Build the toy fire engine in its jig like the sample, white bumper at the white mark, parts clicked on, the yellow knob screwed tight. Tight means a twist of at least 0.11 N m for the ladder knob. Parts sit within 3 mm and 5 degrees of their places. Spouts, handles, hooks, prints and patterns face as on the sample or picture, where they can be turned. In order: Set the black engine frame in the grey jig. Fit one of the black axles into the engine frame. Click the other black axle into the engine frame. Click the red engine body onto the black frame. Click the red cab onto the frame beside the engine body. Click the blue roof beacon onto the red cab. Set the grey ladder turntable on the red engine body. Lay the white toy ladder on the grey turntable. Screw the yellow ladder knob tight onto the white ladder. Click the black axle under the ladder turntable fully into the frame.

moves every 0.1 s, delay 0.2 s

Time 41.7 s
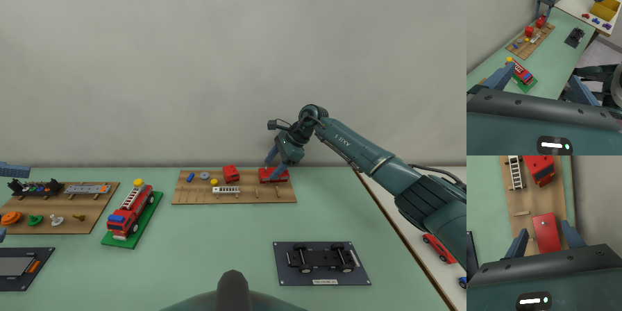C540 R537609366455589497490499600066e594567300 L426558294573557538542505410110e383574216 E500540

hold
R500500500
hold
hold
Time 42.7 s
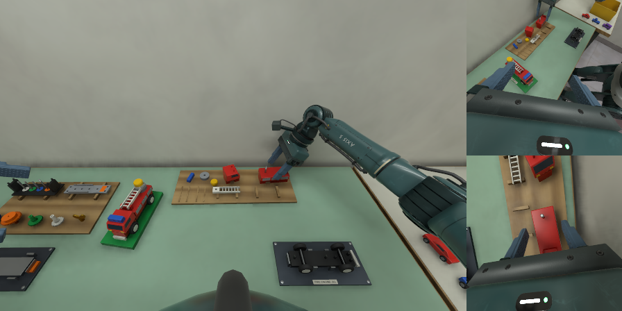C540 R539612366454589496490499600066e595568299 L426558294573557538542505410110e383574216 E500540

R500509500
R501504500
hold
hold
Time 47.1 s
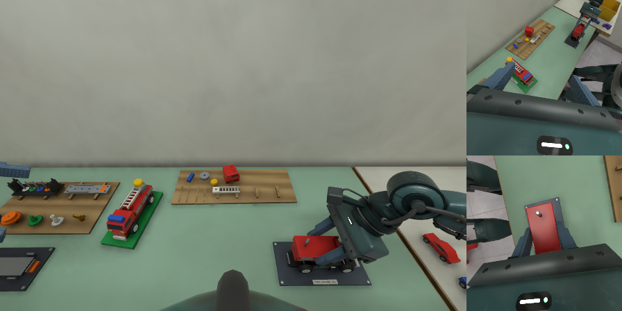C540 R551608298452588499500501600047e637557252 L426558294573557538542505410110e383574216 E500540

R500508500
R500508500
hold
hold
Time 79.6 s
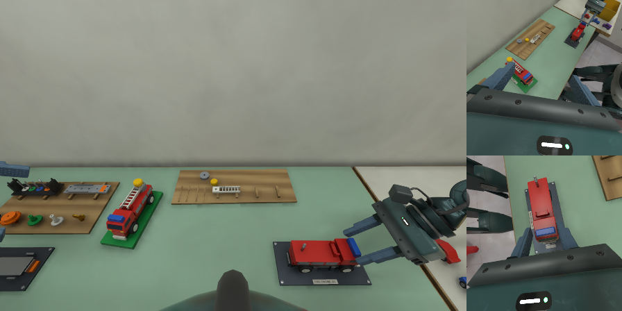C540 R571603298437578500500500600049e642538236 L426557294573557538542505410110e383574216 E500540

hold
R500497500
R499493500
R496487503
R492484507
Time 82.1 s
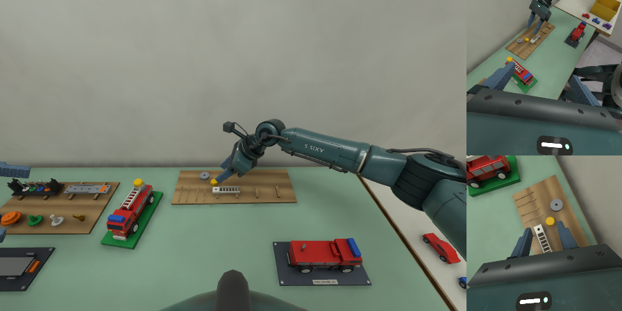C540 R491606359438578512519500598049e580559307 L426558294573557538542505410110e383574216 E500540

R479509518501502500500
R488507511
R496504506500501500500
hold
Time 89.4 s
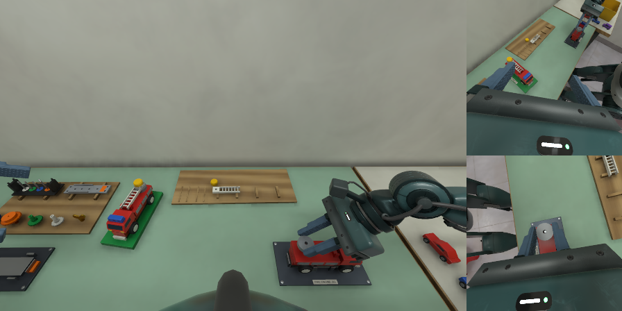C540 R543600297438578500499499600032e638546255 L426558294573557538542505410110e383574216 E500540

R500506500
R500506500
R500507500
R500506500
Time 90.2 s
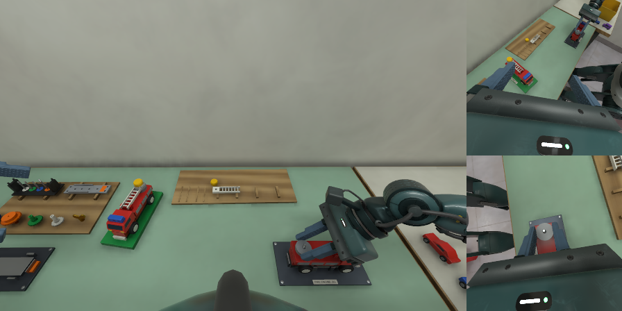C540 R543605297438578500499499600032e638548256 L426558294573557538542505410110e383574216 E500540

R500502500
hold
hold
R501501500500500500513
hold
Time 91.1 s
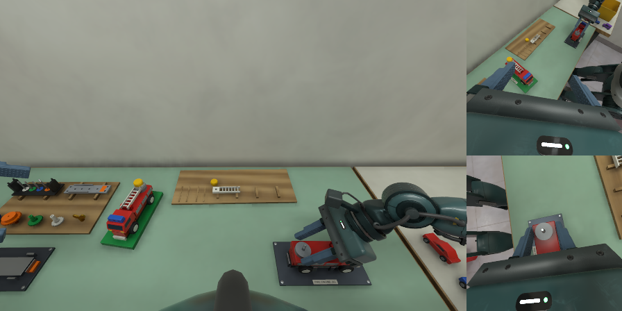C540 R544607297438578500499499600044e638548256 L426558294573557538542505410110e383574216 E500540

R500496500
R499492501
R496483504
R492475508500500500495
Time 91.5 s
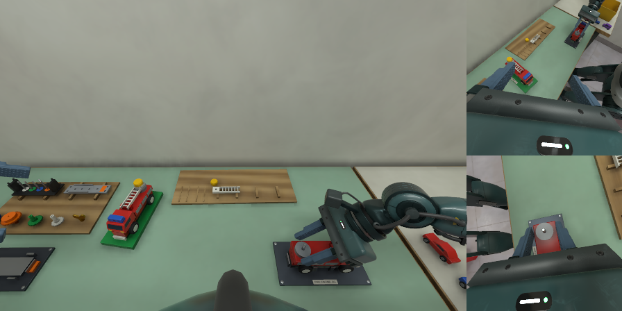C540 R543606298438578500499499600045e638547255 L426558294573557538542505410110e383574216 E500540

R486471517
R479473525500500499500
R472481533e479502546
R468490538e474503549
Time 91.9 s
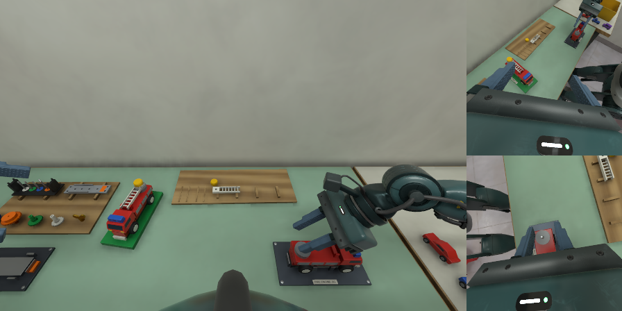C539 R539596302438578500499499600040e635547264 L426558294573557538542505410110e383574216 E500540

R466499540500500499500
R467505539
R467510539500499499500
R467513540
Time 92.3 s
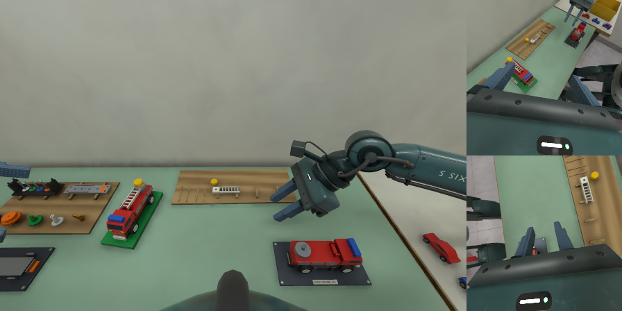C540 R526592318439580499499500600040e623549283 L426558294573557538542505410110e383574216 E500540

R468516539
R469518538500500499500
R468521538
R469523537
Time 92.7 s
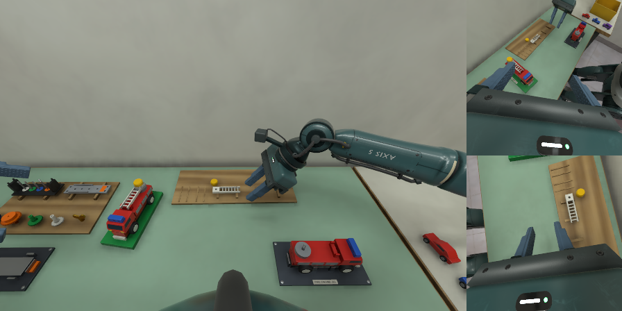C540 R512598334440580498497500600040e607554297 L426558294573557538542505410110e383574216 E500540

R473523533501500499500
R479520527
R486515518
R493510510500500500500
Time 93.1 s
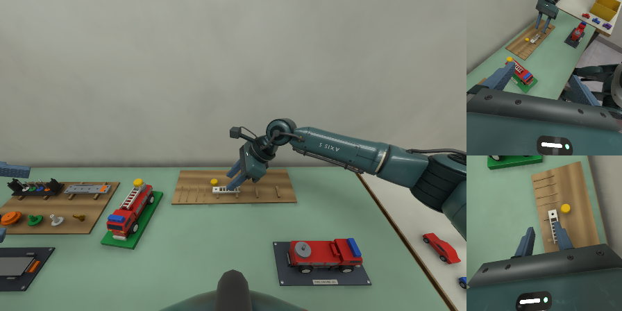C540 R500606348441581498497500600040e590558305 L426558294573557538542505410110e383574216 E500540

R498505504
hold
hold
hold
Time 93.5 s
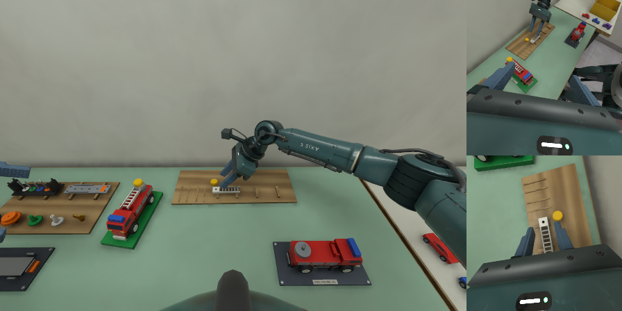C540 R497610352441581498497500600040e587559306 L426558294573557538542505410110e383574216 E500540

hold
R500503500
R501507499500500499500
R501513498501501499500
R501516498501501499500
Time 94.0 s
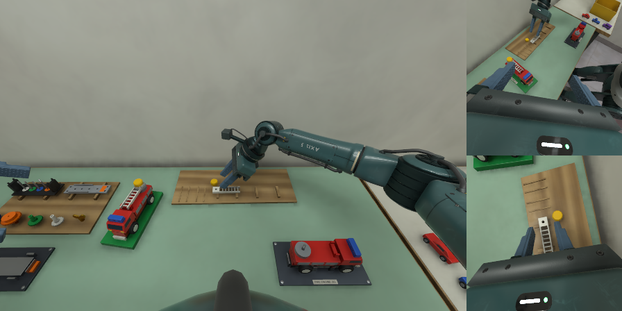C540 R497611352441581498497500600040e587560305 L426558294573557538542505410110e383574216 E500540

R501517499
R500515499
R500511499
R500507500
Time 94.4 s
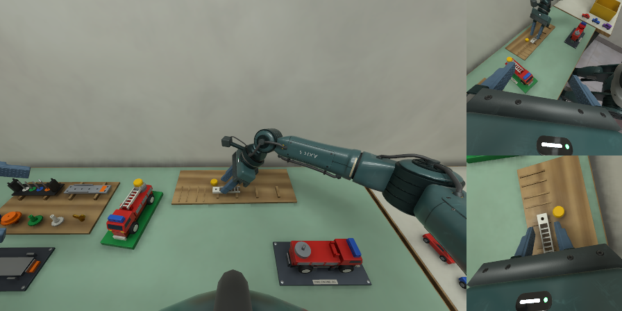C540 R498617351443582499498499600040e587562305 L426558294573557538542505410110e383574216 E500540

hold
hold
hold
R500500500500500500461
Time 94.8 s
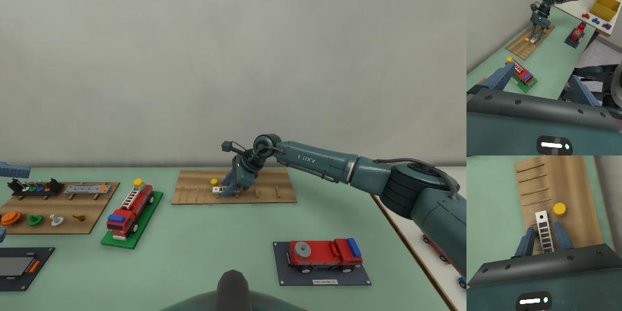C540 R497619351442582499498499600040e586563304 L426558294573557538542505410110e383574216 E500540

hold
hold
hold
hold
hold
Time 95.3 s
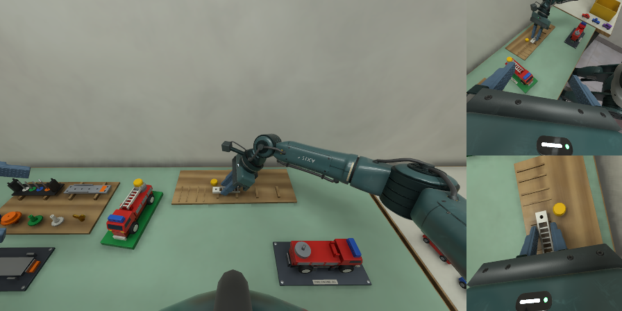C540 R497619351442582499498499600022e586563304 L426558294573557538542505410110e383574216 E500540

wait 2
R501496499
R502492498
R507486493
R511481487e520487497
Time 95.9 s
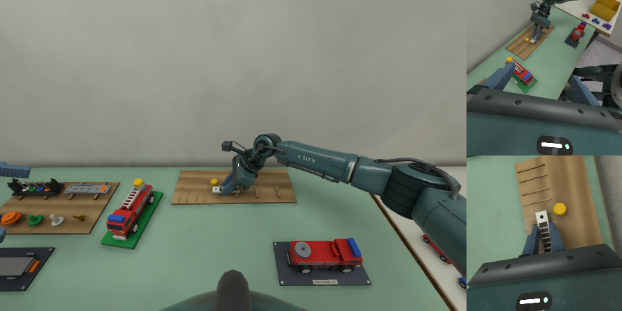C540 R498618351442582499498499600021e587563304 L426558294573557538542505410110e383574216 E500540

R519476480
R524474473
R529475468
R531477465499500500500
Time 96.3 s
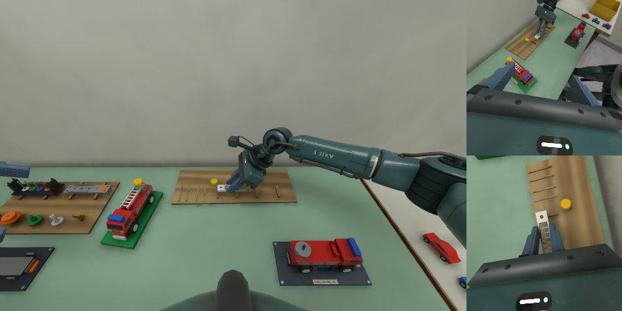C540 R505609343443582500498499600021e599557301 L426558294573557538542505410110e383574216 E500540

R533479464
R534480462
R535482461499500500500
R535484462
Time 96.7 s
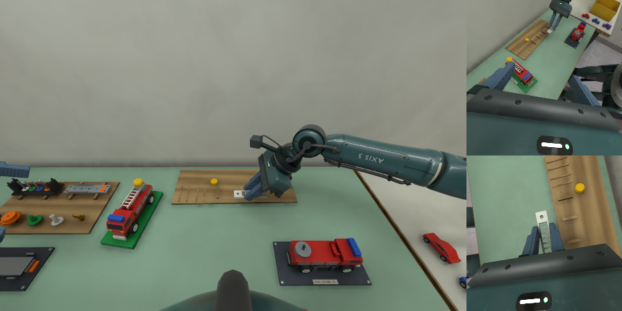C540 R519599328443582500498499600021e615552291 L426558294573557538542505410110e383574216 E500540

R536486461
R536488461500500500500
R535494461
R533499463
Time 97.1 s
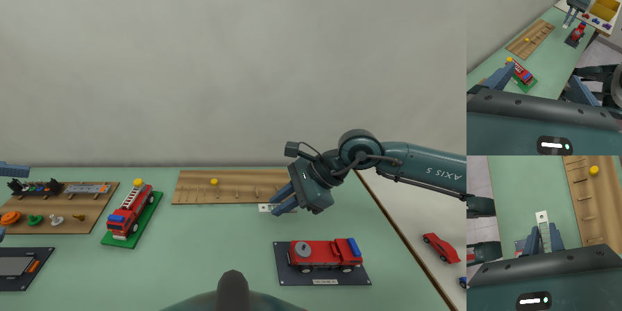C540 R533593312443582500499499600021e630548274 L426558294573557538542505410110e383574216 E500540

R528506469499500500500
R521510477
R513511486
R507508493
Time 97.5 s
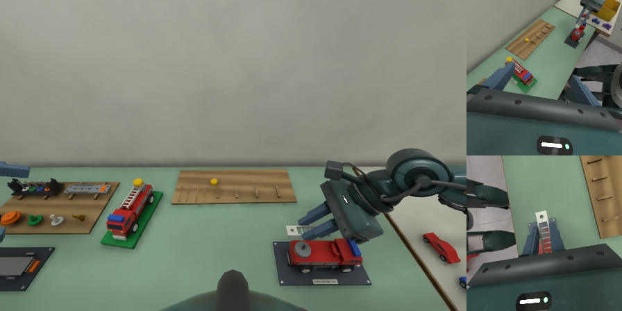C540 R545595299442582500499500600021e638544256 L426558294573557538542505410110e383574216 E500540

R502504498
hold
hold
hold
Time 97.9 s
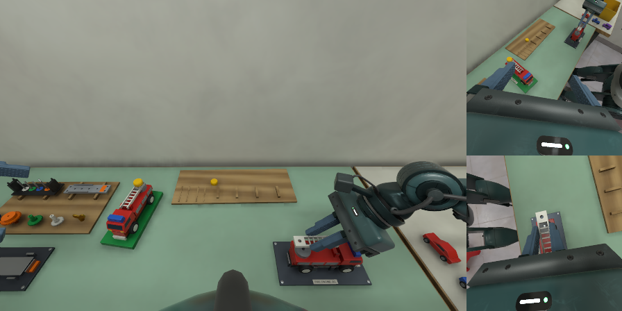C540 R547597297442582500499500600021e639544254 L426558294573557538542505410110e383574216 E500540

hold
R502501500
R505502500
R508502500500501501500
R509502500
R508502500
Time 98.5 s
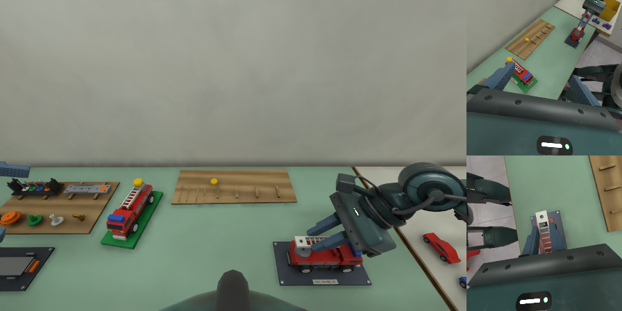C540 R548598297442581500500500600021e639544252 L426558294573557538542505410110e383574216 E500540

R505502500499500500500
R503501500
hold
hold
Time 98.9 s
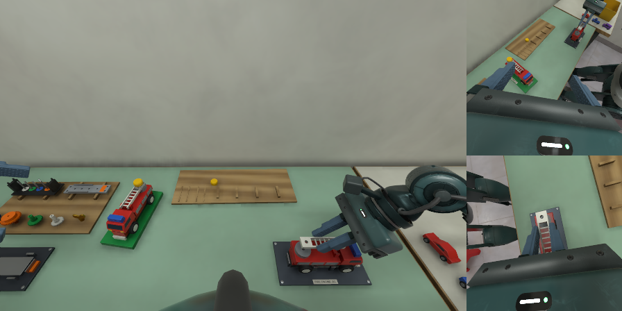C540 R551598297442581499500501600021e640543250 L426558294573557538542505410110e383574216 E500540

hold
R500501501
R500502501
R500503500
R500505500500499500500
R500506500
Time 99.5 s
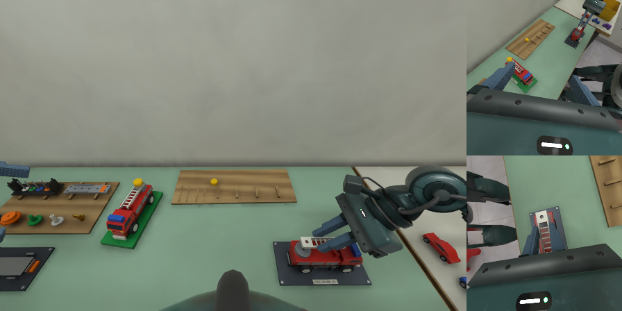C540 R551599298442581499500501600021e640543250 L426558294573557538542505410110e383574216 E500540

R500506500
R500507500
R500506500
R500505500
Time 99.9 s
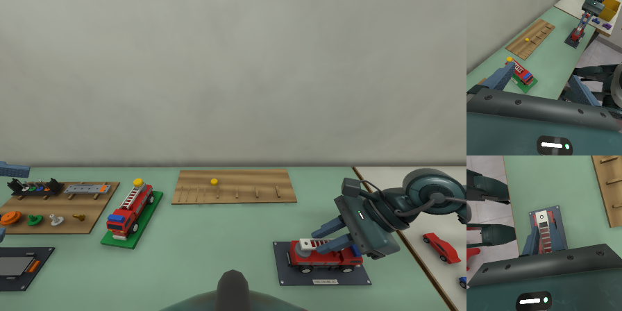C540 R551601298442581499499501600021e640544251 L426558294573557538542505410110e383574216 E500540

R500505499500501500500
R500505499
R500504500500501500500
R500501500500501500500
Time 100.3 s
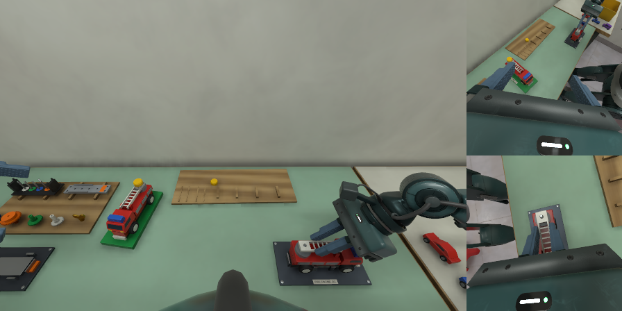C540 R551603298442581499500501600021e640545251 L426558294573557538542505410110e383574216 E500540

R500500500
hold
hold
R500500500500500500512
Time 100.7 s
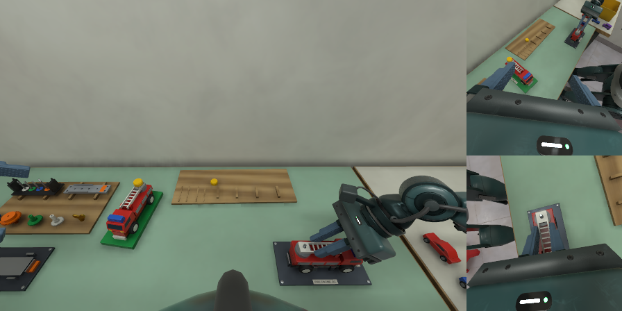C540 R551604298442581500501501600021e640545250 L426558294573557538542505410110e383574216 E500540

hold
hold
hold
hold
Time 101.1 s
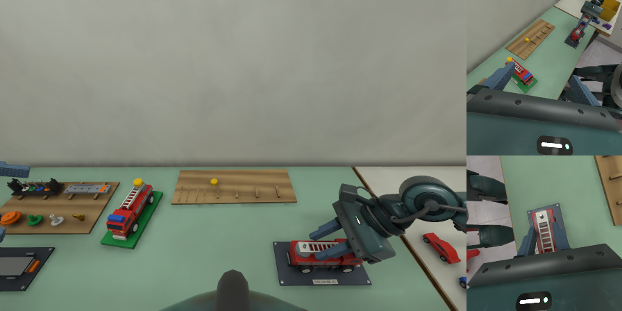C540 R551604298442581500501501600033e640545250 L426558294573557538542505410110e383574216 E500540

hold
R500497500
R500493500
R499487501500499499500
R496482504500497499510
R490480509500493497500e494498524
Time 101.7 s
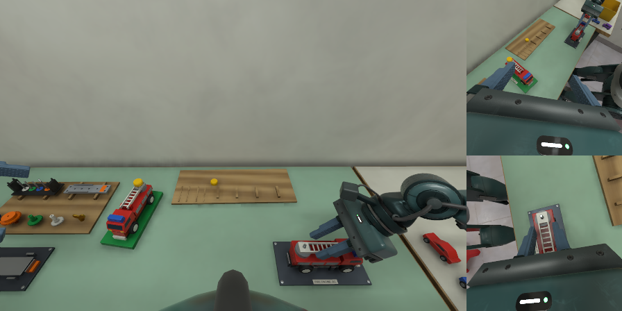C540 R551601298442581500501501600033e640544250 L426558294573557538542505410110e383574216 E500540

R483482515501488495500e489501539
R475486523502482493500
R469493528501478492500
R465498533502475491500
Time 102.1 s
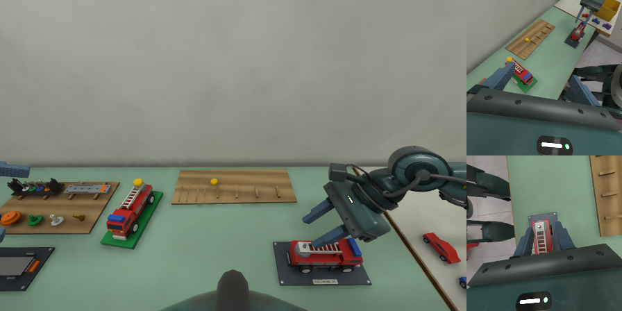C540 R545594304448585492484500599043e635545265 L426558294573557538542505410110e383574216 E500540

R465502534504474490500
R464504535505473490500
R463506535506473491500
R463508536507473492500
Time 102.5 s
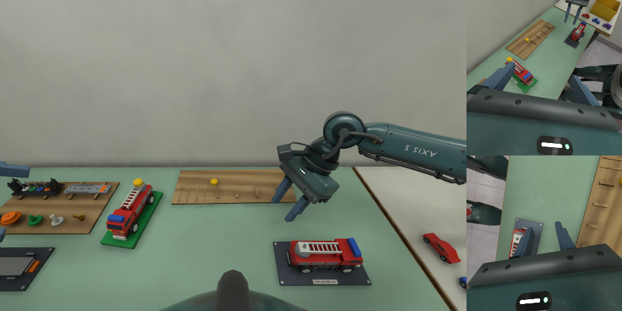C540 R530594318466592479449500586043e615546293 L426558294573557538542505410110e383574216 E500540

R464509537508473492500
R464510537509473493500
R464511537509473494500
R464513539510473495500
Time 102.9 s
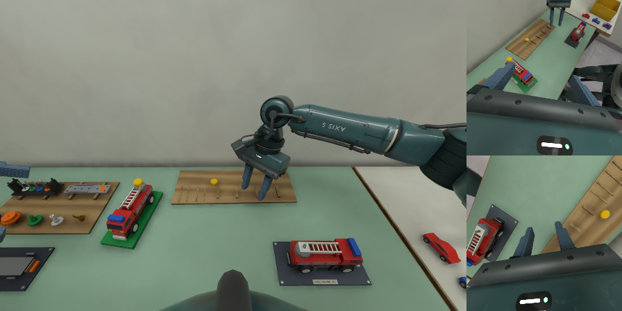C540 R515598333485597479420500560043e589545308 L426558294573557538542505410110e383574216 E500540

R464515539511473496500
R465517538511474497500
R466518536510475498500
R471519531509479498500
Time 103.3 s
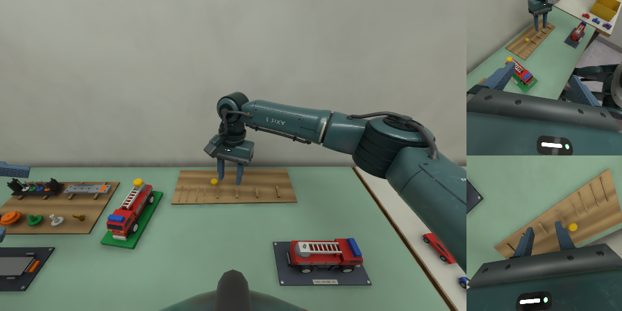C540 R500603348497599489403500525043e563545312 L426558294573557538542505410110e383574216 E500540

R477518525508484499500
R486514517505490500500
R492510510503494501500
hold
